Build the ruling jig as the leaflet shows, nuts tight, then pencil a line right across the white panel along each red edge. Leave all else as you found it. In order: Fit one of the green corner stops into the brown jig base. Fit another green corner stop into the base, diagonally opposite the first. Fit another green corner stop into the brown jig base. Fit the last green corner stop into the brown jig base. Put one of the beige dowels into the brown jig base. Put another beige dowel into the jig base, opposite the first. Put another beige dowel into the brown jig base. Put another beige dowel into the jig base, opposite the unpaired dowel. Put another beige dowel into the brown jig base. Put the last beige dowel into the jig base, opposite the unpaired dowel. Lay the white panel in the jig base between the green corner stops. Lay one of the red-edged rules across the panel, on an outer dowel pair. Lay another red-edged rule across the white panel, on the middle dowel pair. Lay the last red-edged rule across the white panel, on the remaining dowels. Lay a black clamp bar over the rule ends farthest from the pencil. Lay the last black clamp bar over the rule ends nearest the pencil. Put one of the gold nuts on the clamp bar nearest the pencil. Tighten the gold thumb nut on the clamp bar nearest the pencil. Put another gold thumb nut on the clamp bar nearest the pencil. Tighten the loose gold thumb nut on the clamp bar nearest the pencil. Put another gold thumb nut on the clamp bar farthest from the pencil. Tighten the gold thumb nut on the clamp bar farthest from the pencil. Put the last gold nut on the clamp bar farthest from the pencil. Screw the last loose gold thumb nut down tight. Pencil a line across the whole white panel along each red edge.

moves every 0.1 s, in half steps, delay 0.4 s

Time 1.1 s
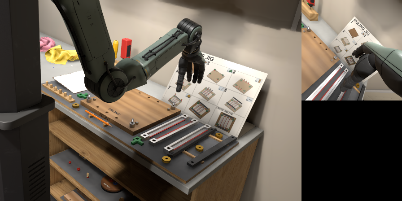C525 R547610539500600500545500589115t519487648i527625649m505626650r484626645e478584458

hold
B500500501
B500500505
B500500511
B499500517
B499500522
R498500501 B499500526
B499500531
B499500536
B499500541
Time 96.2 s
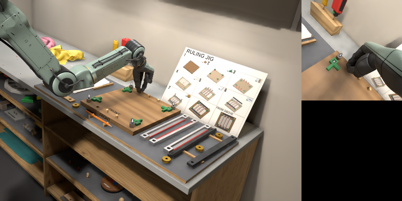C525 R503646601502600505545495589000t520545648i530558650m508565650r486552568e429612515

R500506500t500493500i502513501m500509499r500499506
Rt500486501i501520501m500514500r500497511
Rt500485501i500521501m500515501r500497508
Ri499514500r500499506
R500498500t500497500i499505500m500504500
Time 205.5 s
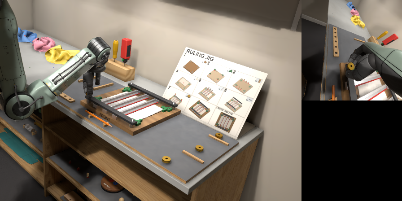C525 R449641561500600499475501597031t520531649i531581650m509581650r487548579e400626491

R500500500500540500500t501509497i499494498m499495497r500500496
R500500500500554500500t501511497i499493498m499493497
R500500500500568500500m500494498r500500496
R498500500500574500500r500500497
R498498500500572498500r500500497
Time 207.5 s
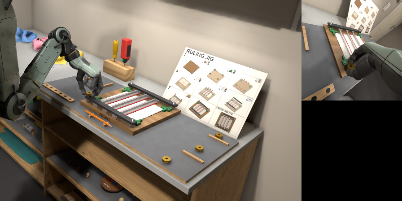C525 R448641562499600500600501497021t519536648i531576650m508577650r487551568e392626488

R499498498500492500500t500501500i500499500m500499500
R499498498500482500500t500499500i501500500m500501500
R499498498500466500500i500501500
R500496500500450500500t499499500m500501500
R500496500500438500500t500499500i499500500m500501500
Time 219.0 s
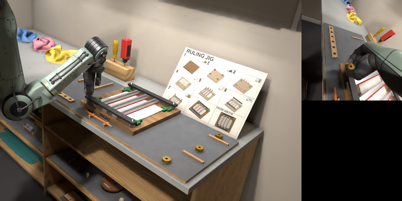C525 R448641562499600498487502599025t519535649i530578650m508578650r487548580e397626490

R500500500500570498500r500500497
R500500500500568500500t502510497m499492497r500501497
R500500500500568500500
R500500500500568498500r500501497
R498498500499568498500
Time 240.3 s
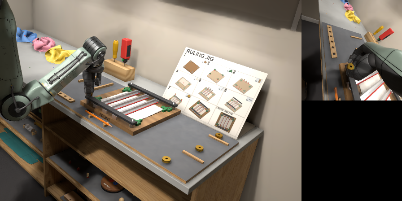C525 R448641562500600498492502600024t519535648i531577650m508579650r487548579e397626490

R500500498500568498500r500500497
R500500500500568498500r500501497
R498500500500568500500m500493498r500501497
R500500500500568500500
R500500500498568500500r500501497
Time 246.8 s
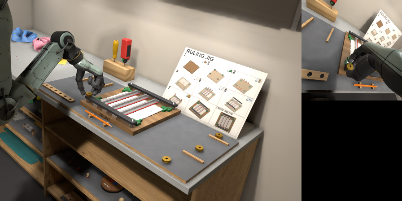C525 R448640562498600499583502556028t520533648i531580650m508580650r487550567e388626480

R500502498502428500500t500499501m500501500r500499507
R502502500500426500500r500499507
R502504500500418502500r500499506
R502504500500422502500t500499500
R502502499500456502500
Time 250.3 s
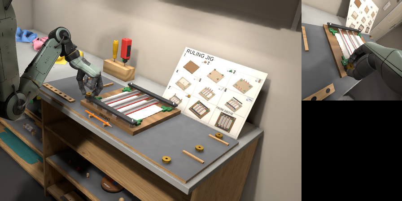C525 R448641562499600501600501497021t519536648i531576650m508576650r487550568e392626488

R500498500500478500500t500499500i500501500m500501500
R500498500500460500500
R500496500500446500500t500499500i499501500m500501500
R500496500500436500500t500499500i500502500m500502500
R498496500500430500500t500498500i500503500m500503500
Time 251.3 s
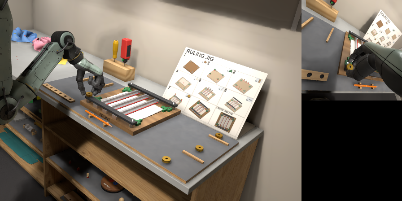C525 R448640562498600499587502550027t519533649i531580650m508580651r487551567e388626480

R500502500500430500500r500500504
R502504499500426500500
R502504499500418502500
R502504500500422502500
R502502500500456502500
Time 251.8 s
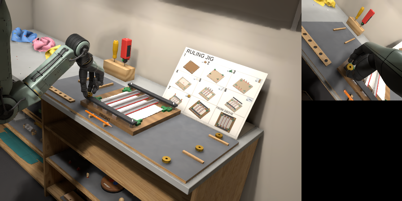C525 R448640562500600498532502595030t519532648i531581650m508582650r487548578e388626483

R500502500500486502500
hold
hold
hold
hold
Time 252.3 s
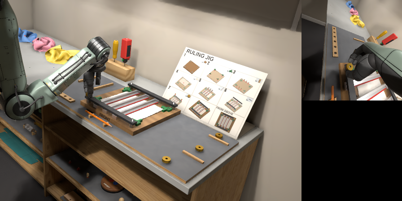C525 R449641562501600499475501597031t519531648i531581650m508582650r487549579e400626491

hold
R500502500
hold
hold
R500500500498504500500
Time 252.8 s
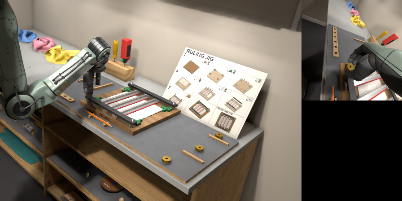C525 R449641562500600499475501597031t519531648i531581650m508582650r487549579e400626492

R500500498498508500500t501504500i500496500m500496500
R499500498500512500500t501505500i500495500
R498498500500518500500i500495500m500495500
R498500500500530500500t501500500i500499500m499500500
R500500500500546500500t500504499i499498499m500498499r500500499
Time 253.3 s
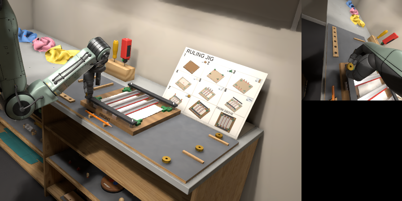C525 R449641562500600498476502597031t519531648i531581650m508582650r487549579e400626492

R500500500500560500500t501509497i499496498m500497498r500500496
R500500500500570498500t501512497i499495498m500495498
R500498500500572498500r500500496
R500498500500570498500i499494499r500500497
R500498502500568498500m500495499r500500497
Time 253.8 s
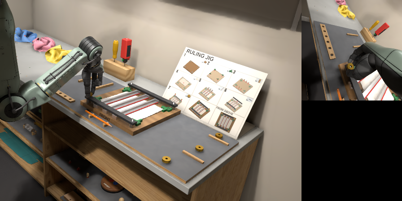C525 R449641562499600498507502600024t519535648i531577650m508578649r487549579e394626488

R500498502500568498500r500501497
R500500500500568498500
R500500500500568500500r500501497
R500498500500570500500
R500500500500574500500r500501497
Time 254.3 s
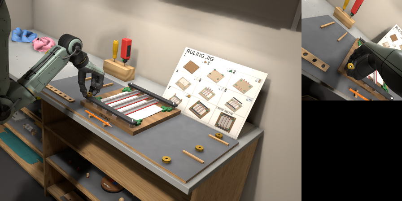C525 R448641562498600499567502574021t519536648i531576650m508577649r487549573e386626479

R500500502500578500500
R500498502498556500500
R500498500498522500500
hold
R500498500500500502500
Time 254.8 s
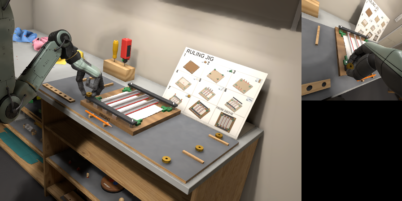C525 R448641562498600501599502515021t519536648i531576650m508577649r487550568e390626483

hold
Rt502510497i499495498m500496498r500501499
R500498500500496500500t501504499i500498499m500498499r500501500
R500498500500490500500t500499500i500501500m500501500r500499500
R500498500500476500500r500499501
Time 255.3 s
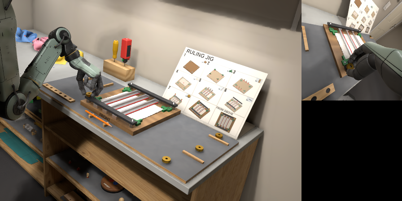C525 R448641562498600501600502497021t519536648i531576650m508577650r487551568e392626489

R500496500500460500500t500499500i500501500m500501500
R500496498500446500500i500501500m500501500
R500496498500434500500t500498500i500502500m500502500
R500498498502430500500i500502500m500502500
R500498498502430500500
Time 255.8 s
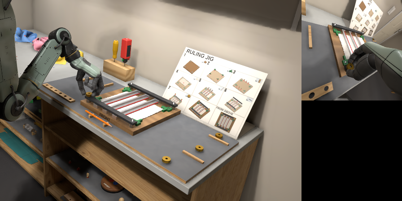C525 R448641562498600500599502510024t519535648i531578650m508578650r487550568e392626487

R500500498502432500500t500499500i500501500r500499505
R500500500502432500500t500499500i500501500r500498507
R500500500500432500500r500498508
R502500500500432500500r500499506
R502502499502430500500r500500504
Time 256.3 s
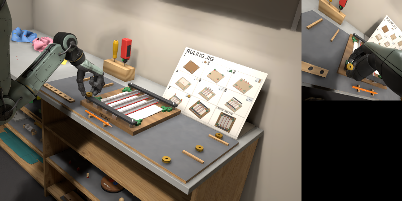C525 R448640562498600498574502567029t519533648i531580650m508581650r487550568e387626479

R502504499500424500500
R500504500500418502500r500500501
R500504500500426502500r500500501
R502502499500458502500
hold
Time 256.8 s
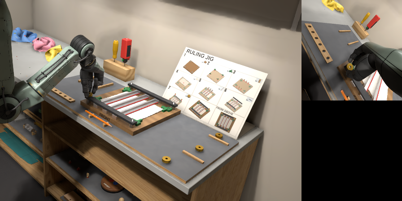C525 R448640562500600499517501599030t519532648i531581650m508581650r487548578e390626484

R498500500
hold
hold
R502500500500504500500
R500500500500506500500t501503500i500496500m500496500
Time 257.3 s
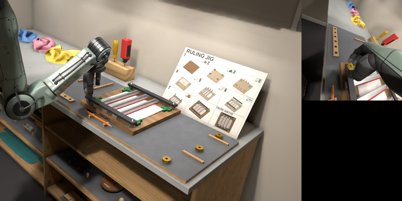C525 R449641561500600499475501597030t519532648i531581650m508581650r487548580e400626492

R498500500500512500500t501504500i500495500m500495500
R498500500500518500500i500495500m500495500
R500500500498530500500t500500501i500499500m501500500
R500500500498546500500t500503499i499498499m500498499r500500499
R498500500500562500500t501508498i499496499m500496498r500500497
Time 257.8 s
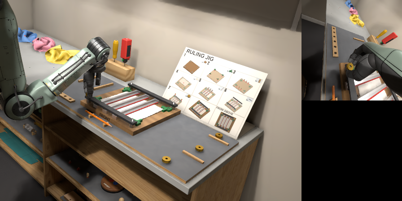C525 R449641562500600499478501598027t519533648i531579650m508579650r487548580e400626491

R498500500500570498500t501512497i499495499m499494498r500500496
R500500500500572498500t502511497i499495499
R500498500500570498500t502511497i499494498m500493498r500500497
R500498500500568498500m500493498r500500497
R500500500500568498500i499493498r500500497
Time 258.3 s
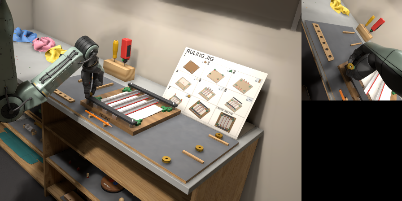C525 R448641562499600498520502598022t519535648i531577650m508577650r487548578e392626486

R498500500500568498500r500501497
R498498500500568500500i499494499r500501497
R500498502500570500500
R500500502500576500500i499493498r500501497
R500500502500578500500
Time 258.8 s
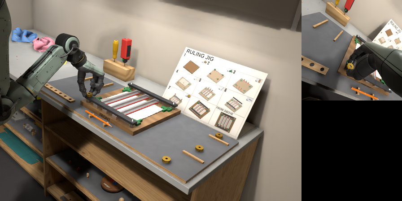C525 R448641562498600499576502564021t519536648i531576650m508576650r487548573e386626479

R500498502498556500500
Rr500502499
R500498500500504502500
hold
Rt501510498i499495499m500494498
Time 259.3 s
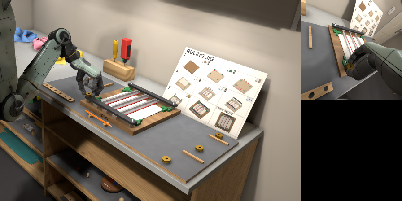C525 R448641562499600501600501507021t519536648i531576650m508576650r487550569e391626486

R500500500498496500500t500505499i500498499m500498499
R500498500500490500500t499500500i500500499m500501500
R498498500500476500500t500499500i500501500
R500496500500458500500m500501500
R500496500500444500500t500499500i500501501m500501500
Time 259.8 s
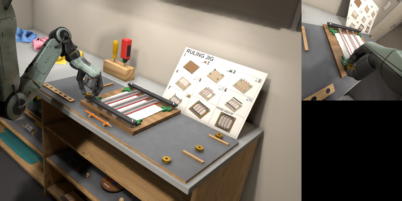C525 R448641562498600500600502497021t519535648i531576650m508576650r487552568e392626489

R500498498500434500500t500498500i500502500m500502500
R500498498500430500500t500497500m500502500
R500498498502432500500t500498500i500502500m500502500r500499501
R500500500502432500500i500502500r500498505
R500500500502432500500r500497508
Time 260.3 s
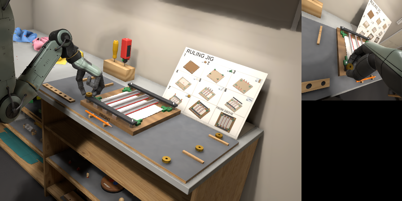C525 R448640562498600499594502533026t519534648i531578650m508579650r487552568e390626483

R500500500502432500500r500497508
R500500498500432500500r500499506
R502502499500430500500t501500500r500500504
R502502500500424502500
R502504500500420502500
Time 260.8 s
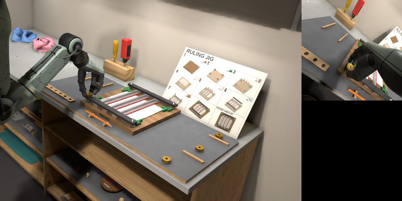C525 R448640562499600498560502580030t519532648i531581650m508581650r487550572e386626480

R502504499500426502500r500500501
R500502498500458502500
hold
hold
hold
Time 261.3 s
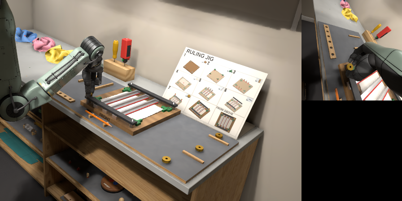C525 R449641562501600499487501599030t520531648i531581650m508581650r487549579e396626489

Rt500501500i500497500m500496499
R500502500500506500500t500504500i500495500m500494499
R500500500500512500500i500495500m500495500
R500500500500518500500t500504500i500496500m500501500
R498500500498532500500t500501500i499498499m500499499
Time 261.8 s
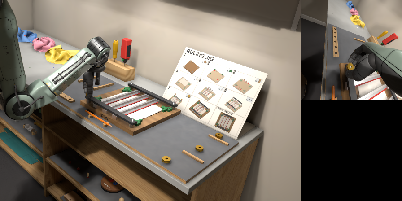C525 R449641562500600499476501597030t520531648i531581650m508581650r487549580e400626492

R498500500500546500500t501505499i499497499m500496498r500500498
R500500500500560500500t501509497i499495498m500494498r500500496
R500500500500572500500t502512497i499494498m499494498
R500500500500572498500t501511497r500500496
R500500498500570498500m500494499r500500497
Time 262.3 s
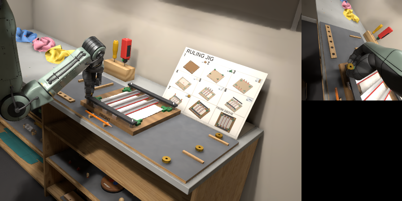C525 R448641562500600498496502600024t519534649i531576650m508578650r487549580e396626489

R500500500500568498500i499494499r500500497
R500500500500566498500m500494498r500501497
R500500500500568500500
R500500500500570500500r500501497
R500500500498570500500
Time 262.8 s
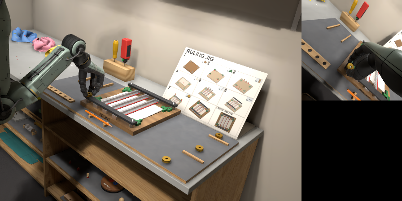C525 R448641562498600499557502582021t519536648i531576649m508577650r487549574e386626481

R500500500498574500500r500501497
R500500500500578500500
R500500500500556500500
R498498500498524500500r500501499
Rt502510498
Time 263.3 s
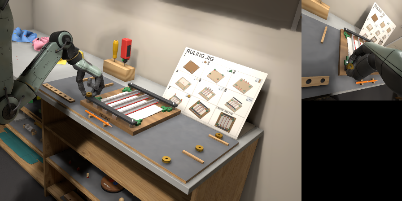C525 R448641562498600500596502530021t519536648i531576650m508576650r487550570e389626481

Rt501507499i499496499m500496499
hold
R500500500500494502500t500503499i500498499m500498499
R500500498500488500500t500500499i500499500m500500499
R500498498500474500500i500501500
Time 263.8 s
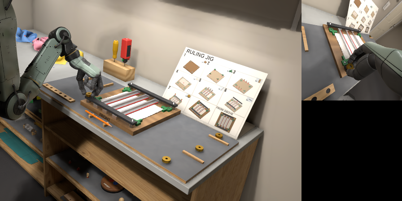C525 R448641562499600500600501496021t519536648i531576650m508577650r487552568e392626489

R498496500500460500500t500499500m500501500
R500496500500444500500i500501500m500501500
R500496500500432500500t500498500i500501499m500502500
R500496500502430500500t500498500i500502499m500503500
R500498498502432500500i500502500
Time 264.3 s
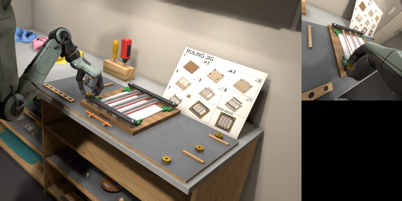C525 R448641562498600500599502511024t520535648i531577650m508578650r487552567e392626487

R500500498502432500500i500503500r500498504
R500500500502432500500r500499506
R500502500502432500500r500499506
R502504500502432500500r500499507
R502506499500428500500t500499500r500499506
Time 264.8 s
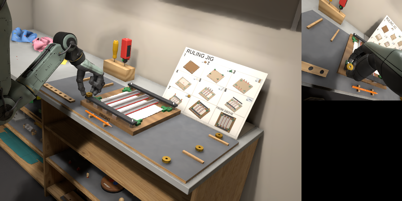C525 R448640562498600498574503567029t519532648i531580650m508581650r487552568e387626479

R502506499500424500500r500499505
R502504500500436502500t500499501
R502502500500468502500i500499500
hold
hold
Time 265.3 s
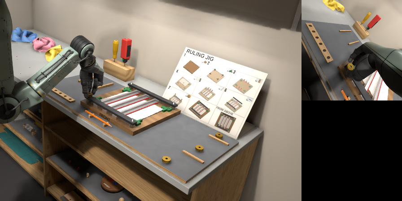C525 R448641562500600498516502599031t519532648i531582650m508581650r487549578e390626484

R498500500500500500500
hold
hold
R500500500500504500500t500504500i500498500m500497500
R500500500500508500500t500506500i500496500m500495500
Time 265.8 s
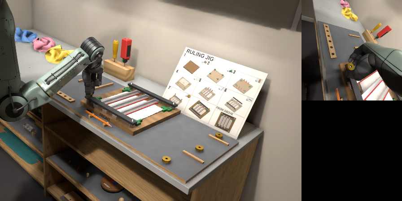C525 R448641562500600498494502600031t519531649i531581650m508581650r487549580e395626488

R500500500500512500500t500506500m500495500
R500500500500520500500t500502500i500496500m500495500
R500502500500542500500i500501500m500499499
R500502500500562500500t502513497i499496499m500494498r500500499
R498500500500570500500t503525491i498491497m499490495r500500496
